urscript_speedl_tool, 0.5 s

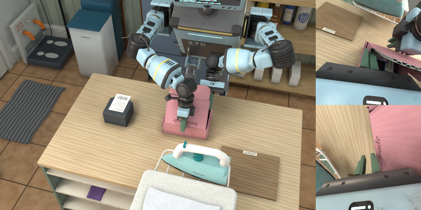R 67 1272 1049, -7 97 -25, 24 26 94, 16. L 187 1223 1124, -17 61 -77, -98 -6 17, 2. Base. Camera 1363, -3 73 68, 100 4 0

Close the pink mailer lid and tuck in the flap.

speedl(in_tool([0.000, 0.001, 0.002, 0.00, 0.00, 0.00]), a=5) # right
rq_move(255) # right
speedl(in_tool([0.003, 0.003, -0.043, -0.02, 0.03, 0.00]), a=5) # left
rq_move(138) # left
set_base([0.000, 0.000, 0.000])
